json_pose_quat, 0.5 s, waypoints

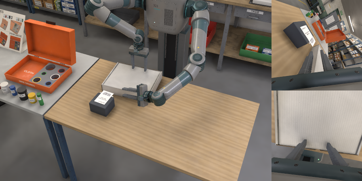R 426 -50 874, 0 0 -100, 8 -100 0, 80. L 732 0 914, -15 -95 -28, -36 -21 91, 29. Base. Camera 1958 737 2183, -66 -35 -66, -45 89 -3
{"right": {"position": [0.426, -0.050, 0.874], "rotation": [0.000, 0.999, 0.041, 0.002], "gripper": 0.080}, "left": {"position": [0.732, 0.000, 0.914], "rotation": [0.597, 0.777, -0.194, 0.051], "gripper": 0.029}, "base": [0.000, 0.000, 0.000]}

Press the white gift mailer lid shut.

{"right": {"position": [0.426, -0.050, 0.872], "rotation": [0.000, 0.999, 0.041, 0.001]}, "left": {"position": [0.745, -0.023, 0.893], "rotation": [0.649, 0.758, -0.068, 0.015]}}
